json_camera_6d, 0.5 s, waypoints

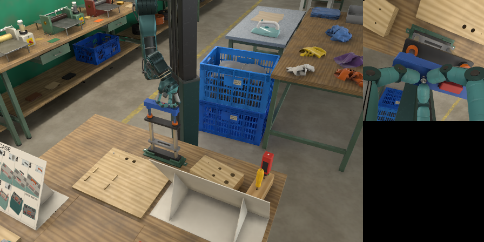R -61 -71 1480, 1 81 59, -80 -35 49, 13, tips 0 -15 136, 13 7 136, -13 8 136. Base. Camera 1166, -2 -81 -59
{"arm": {"position": [-0.061, -0.071, 1.480], "rotation": [-0.601, 0.479, -0.640, -0.799, -0.345, 0.492], "gripper": 0.013, "thumb": [0.000, -0.015, 0.136], "index": [0.013, 0.007, 0.136], "middle": [-0.013, 0.008, 0.136]}, "base": [0.000, 0.000, 0.000]}

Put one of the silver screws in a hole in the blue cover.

{"arm": {"position": [-0.061, -0.080, 1.474], "rotation": [-0.601, 0.479, -0.640, -0.799, -0.345, 0.492], "gripper": 0.019, "thumb": [0.000, -0.018, 0.137], "index": [0.014, 0.008, 0.136], "middle": [-0.015, 0.009, 0.136]}, "base": [0.000, 0.000, 0.000]}
